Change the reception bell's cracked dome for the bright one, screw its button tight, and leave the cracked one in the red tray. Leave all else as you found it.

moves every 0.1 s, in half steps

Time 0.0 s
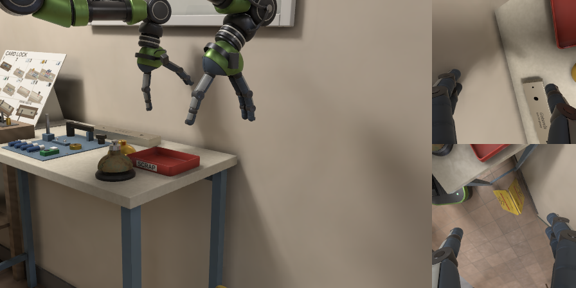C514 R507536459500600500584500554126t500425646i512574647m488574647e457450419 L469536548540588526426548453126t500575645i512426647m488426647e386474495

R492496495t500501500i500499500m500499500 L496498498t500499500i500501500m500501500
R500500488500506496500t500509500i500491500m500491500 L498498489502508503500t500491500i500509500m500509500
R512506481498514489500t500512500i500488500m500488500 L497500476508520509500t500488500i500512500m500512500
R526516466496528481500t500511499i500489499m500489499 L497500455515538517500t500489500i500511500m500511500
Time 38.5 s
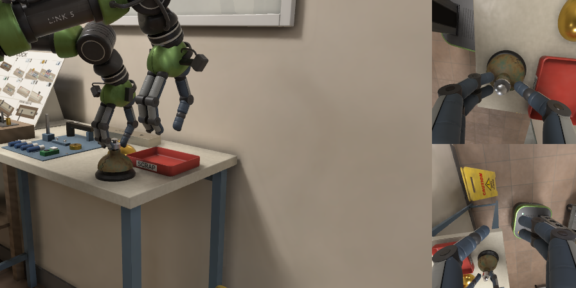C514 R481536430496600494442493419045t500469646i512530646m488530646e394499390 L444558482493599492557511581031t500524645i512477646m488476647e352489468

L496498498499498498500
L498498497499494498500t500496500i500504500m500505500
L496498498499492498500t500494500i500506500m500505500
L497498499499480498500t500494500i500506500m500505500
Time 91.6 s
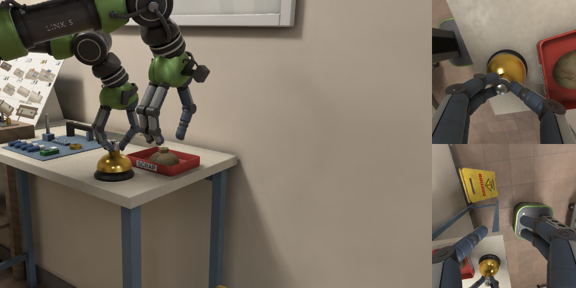C514 R482540428496600495440493420050t500466645i512533646m488533647e393499390 L444560481490599495586512549015t500516644i512483646m488485645e350490469

L496504500499542498500
hold
hold
hold
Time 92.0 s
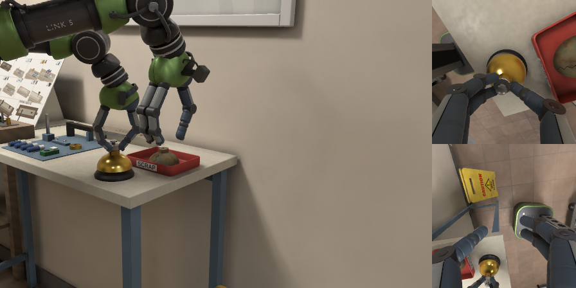C514 R482540428496600495440493420050t500466645i512533646m488533647e393499390 L444560481489599496592511537015t500516644i512483646m488485645e349491470

hold
L497504502500498500500t500488495i500513495m500510496
L497502502500492500500t500499500i500501500m500501500
L495500503500470500500t500501500i500499500m500499500
L495500503500442500500t500502500i500498500m500498500
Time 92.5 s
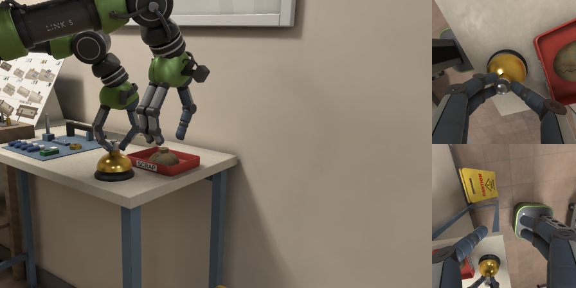C514 R482540428496600495440493420050t500466645i512533646m488533647e393499390 L444560481490599495588512547019t500519644i512482647m488483646e349491470

L493500504500406500500t500503500i500497500m500497500
L492498502500378500500t500503500i500496500m500497500
L494496501502362499500m500497500
L494494501503358498500
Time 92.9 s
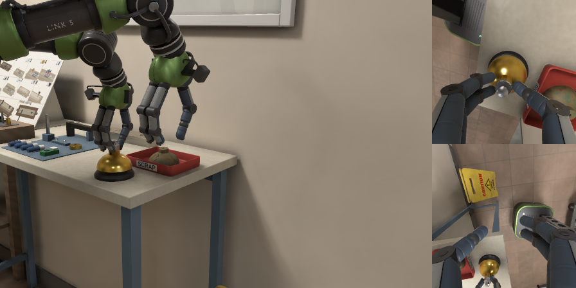C514 R482540428496600495440493420050t500466645i512533646m488533647e393499390 L443560481496599488533512594026t500522644i512478647m488480646e353489468

L496496500504358500500i500498500m500498500
L496496500503358501500t500501500m500498500
L496496500501358502500t500502501m500498501
L494496501501358502500m500498501
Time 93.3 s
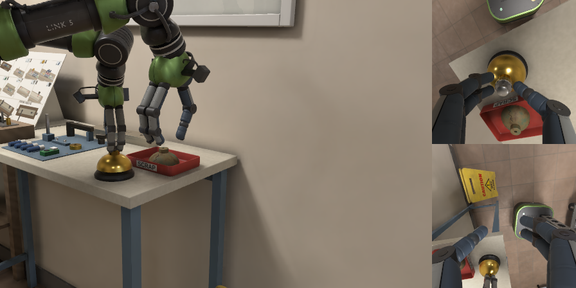C514 R482540428496600495440493420050t500466645i512533646m488533647e393499390 L443559481506599490448512585030t500524645i512477647m488477646e363483468

L493498500501358502500t500502501
L494498497500358500500m500499500
L494498497500356500500
L495498499498356501500
